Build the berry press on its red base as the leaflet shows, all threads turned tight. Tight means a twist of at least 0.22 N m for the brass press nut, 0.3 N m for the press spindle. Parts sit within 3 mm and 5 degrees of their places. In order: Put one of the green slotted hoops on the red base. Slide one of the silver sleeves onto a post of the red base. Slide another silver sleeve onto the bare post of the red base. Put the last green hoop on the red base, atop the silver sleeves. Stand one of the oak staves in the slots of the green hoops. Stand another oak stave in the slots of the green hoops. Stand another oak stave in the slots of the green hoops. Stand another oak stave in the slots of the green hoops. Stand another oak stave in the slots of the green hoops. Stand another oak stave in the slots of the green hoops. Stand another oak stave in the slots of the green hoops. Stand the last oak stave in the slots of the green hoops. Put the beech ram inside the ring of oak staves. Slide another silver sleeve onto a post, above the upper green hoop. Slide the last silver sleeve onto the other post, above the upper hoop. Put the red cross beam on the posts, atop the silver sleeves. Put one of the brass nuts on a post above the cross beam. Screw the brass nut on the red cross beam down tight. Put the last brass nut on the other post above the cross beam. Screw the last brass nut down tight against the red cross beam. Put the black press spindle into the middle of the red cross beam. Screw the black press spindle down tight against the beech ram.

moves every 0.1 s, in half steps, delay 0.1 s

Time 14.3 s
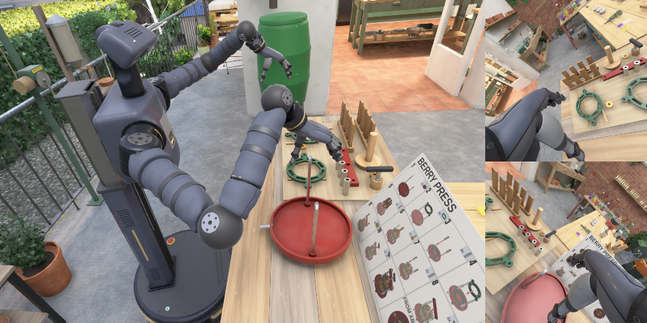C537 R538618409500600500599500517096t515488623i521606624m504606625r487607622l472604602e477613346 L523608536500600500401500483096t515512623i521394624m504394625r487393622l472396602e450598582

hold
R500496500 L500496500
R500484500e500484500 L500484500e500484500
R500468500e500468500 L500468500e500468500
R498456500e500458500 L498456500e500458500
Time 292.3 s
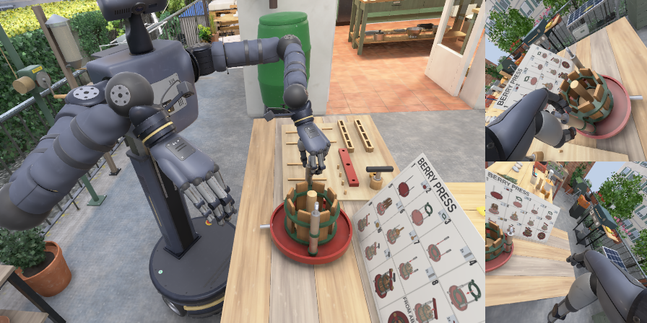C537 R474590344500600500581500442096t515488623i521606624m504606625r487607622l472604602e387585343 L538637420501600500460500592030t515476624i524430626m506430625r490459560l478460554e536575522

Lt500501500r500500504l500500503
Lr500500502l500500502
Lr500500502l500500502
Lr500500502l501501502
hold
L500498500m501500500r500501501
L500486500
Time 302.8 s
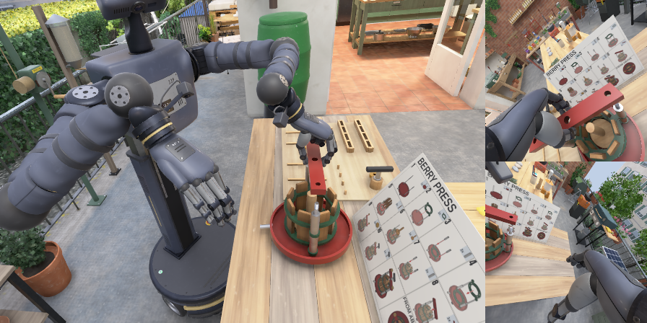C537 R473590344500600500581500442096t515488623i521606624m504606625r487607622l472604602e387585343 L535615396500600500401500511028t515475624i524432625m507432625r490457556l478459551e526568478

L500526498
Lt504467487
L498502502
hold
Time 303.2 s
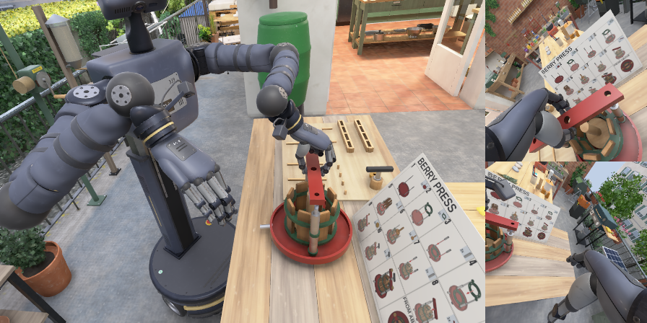C537 R474590344500600500581500442096t515488623i521606624m504606625r487607622l472604602e387585343 L535619395500600500401500511028t515475624i524432625m507432625r490457556l478459551e526570478

hold
hold
L502500502
L502504500500498498500
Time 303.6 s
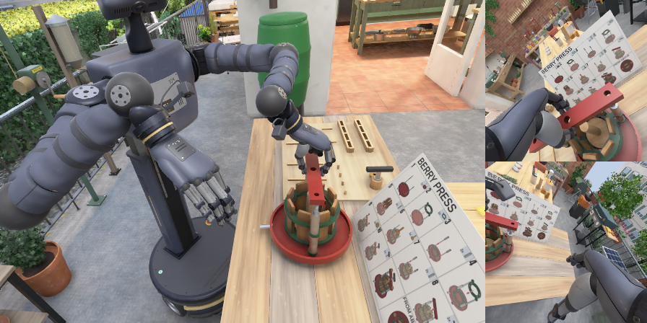C537 R474590344500600500581500442096t515488623i521606624m504606625r487607622l472604602e387585343 L535620395500600500401500511028t515475624i525432625m507432625r490457556l478459551e526570478

L502504500
L500502500
L500504502
L500506502
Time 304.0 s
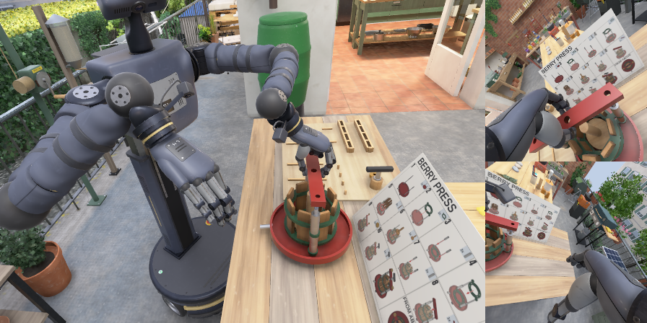C537 R474590344500600500581500442096t515488623i521606624m504606625r487607622l472604602e387585343 L536621395501600500401501510028t516475624i525432625m507432625r490457556l478459551e526571478

L500510502
L498512502
L498508500
hold
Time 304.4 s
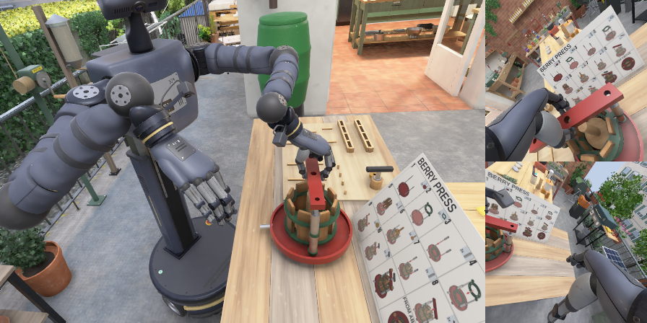C537 R474590344500600500581500442096t515488623i521606624m504606625r487607622l472604602e387585343 L536624395501600500400501510028t516475624i525432625m507432625r490457556l478459551e526573478

hold
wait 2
L500508502
L500518502
L500520502
